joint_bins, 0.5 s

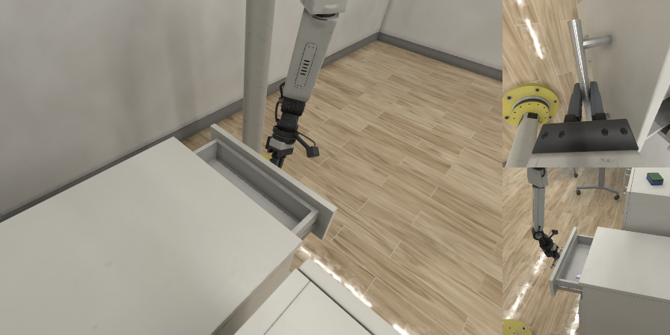R joints -19 110 80 32 -34 121, 422 48 20, 39 -18 -90, 65 -65 41, 12. Camera 964 -46 575, -71 4 -71, 1 100 5

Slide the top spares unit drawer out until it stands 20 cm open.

83 129 137 151 125 153 0
